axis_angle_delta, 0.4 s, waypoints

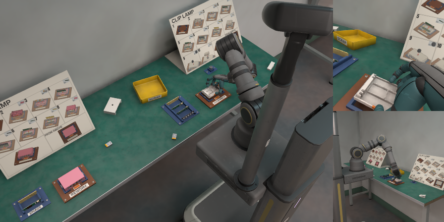R 416 -152 30, 4 56 -83, 100 -4 3, 32, tips 13 10 95, 13 70 97, 5 38 52. Base. Camera -338 738 1252, 50 -40 -77, -63 -77 -1

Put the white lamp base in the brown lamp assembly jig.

position: -0.2 -0.1 -1.1; rotation: -1.00 0.07 0.02 2.8; gripper: 1.7; thumb: 0.1 0.6 -0.1; index: 0.1 -0.7 -0.1; middle: 0.0 0.0 0.0
base: 0.0 0.0 0.0
